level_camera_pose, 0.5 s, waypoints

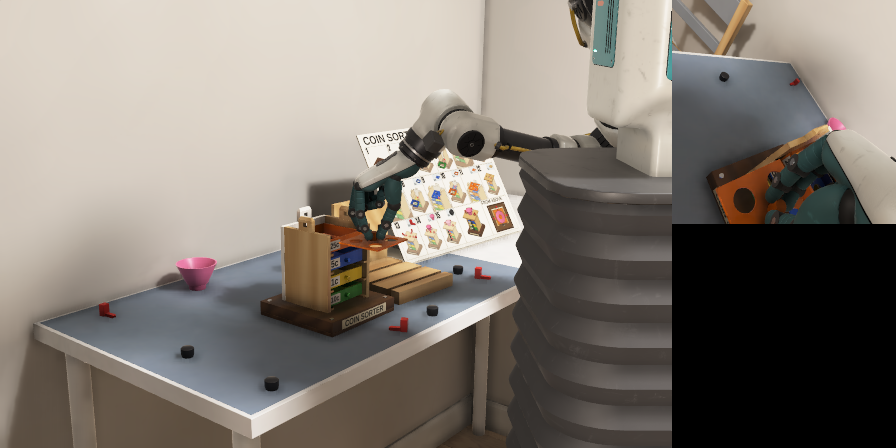R 63 346 1330, -5 100 2, -99 -5 12, 4, tips 15 38 125, 24 56 126, 7 57 126, -10 42 60, -22 40 54. Base. Camera 516, 0 24 97, 100 1 0
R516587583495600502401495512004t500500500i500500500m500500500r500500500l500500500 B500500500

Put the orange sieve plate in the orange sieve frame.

R505585593494600499401494512000t499506498i500498500m500497499
